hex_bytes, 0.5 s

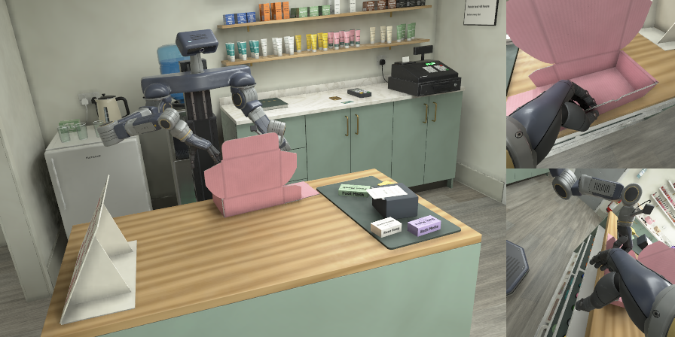R -250 580 1630, 0 100 0, 99 0 17, 83, tips 14 -2 125, 21 96 126, 4 96 126, -12 96 122, -28 97 106. L -46 642 1557, -58 81 -7, -25 -10 96, 0, tips 20 -41 122, 23 -53 124, 5 -54 124, -12 -54 121, -27 -53 109. Base. Camera 1555, -3 35 93, 100 8 0

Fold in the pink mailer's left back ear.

3F5AE58447F07F881C2308008008008008008008008008008008008008008008007EB9CA7B57B37FB8AEFFF7F986D85780C7C48247FC7E180F8008008008008008008047FF801
